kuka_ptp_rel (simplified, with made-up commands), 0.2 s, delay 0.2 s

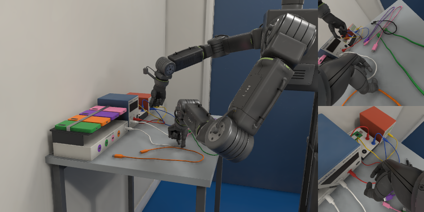R joints 77 44 -96 91 63 -70 142, 581 -205 916, 21 51 -83, 18 -86 -48, 6, tips 14 26 90, 15 53 91, 5 37 62, -8 33 56, -18 33 50. L joints 25 27 -61 108 32 -57 6, 400 -20 825, 2 -4 -100, -54 84 -4, 12, tips 14 -22 97, 14 -56 99, 6 -36 58, -9 -35 51, -18 -33 46. Torso joints 783. Base. Camera 176 1079 1255, 26 -93 -24, -96 -27 1

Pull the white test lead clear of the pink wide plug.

R: PTP_REL {A1 3.99, A2 -2.19, A3 -6.23, A4 0.65, A5 -1.75, A6 -0.10, A7 -6.40}
R: GRIP(6.1)
L: PTP_REL {A1 0.19, A2 0.09, A3 0.12, A4 0.50, A5 0.12, A6 -0.49, A7 0.18}
L: GRIP(58.7)
L: SET_thumb({thumb_x 1.3, thumb_y 7.2, thumb_z -1.2})
L: SET_index({index_x 0.0, index_y 5.0, index_z 1.5})
SET_torso({t1 -1.7})
